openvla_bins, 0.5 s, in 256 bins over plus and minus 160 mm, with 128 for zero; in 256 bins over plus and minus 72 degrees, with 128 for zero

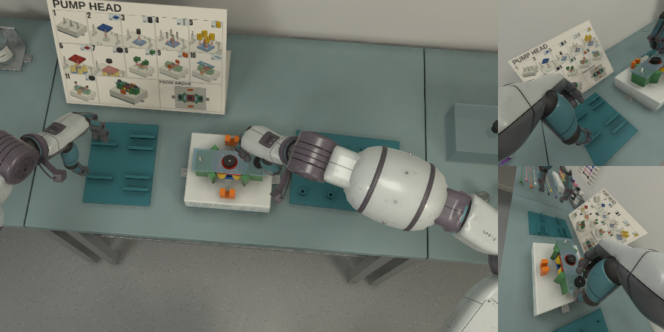R 25 -11 1370, 0 31 95, -72 -66 21, 36, tips 21 29 154, 34 86 155, 8 86 155. L -364 -32 1358, 19 38 91, -32 90 -31, 66, tips 21 -14 154, 34 -101 155, 9 -101 155. Base. Camera 1437, 1 -32 -95

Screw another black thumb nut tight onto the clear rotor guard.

128 128 128 129 105 58 78 128 128 128 128 128 128 128 128 128 128 128 128 128 128 128 142 128 128 128 128 128 128 128 128 128 128 128 128
